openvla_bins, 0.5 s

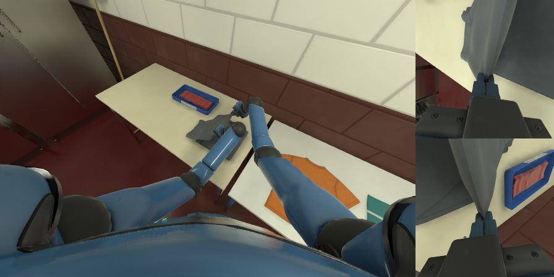R 175 -172 938, -33 3 94, -70 -68 -22, 6. L 40 -13 832, -44 12 89, 66 72 23, 7. Base. Camera 1647, 0 -56 -83

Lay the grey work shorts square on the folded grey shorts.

156 162 144 109 126 123 17 156 163 143 126 128 126 15 128 128 128
